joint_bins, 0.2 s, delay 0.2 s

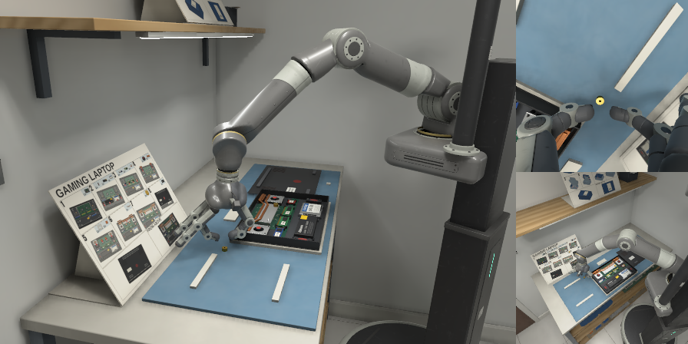R joints -62 62 2 70 -17 52 -9, 380 615 46, 3 5 -100, 50 87 6, 23, tips 0 -24 158, 30 125 156, 0 22 160, -30 125 157. Torso joints 873. Base. Camera -390 1315 593, 64 -70 -32, -73 -68 2

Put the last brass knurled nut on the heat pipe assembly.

128 128 128 128 128 127 128 40 128 128 128 128 128 128 128 128 128 128 128 128 128 128 128 128
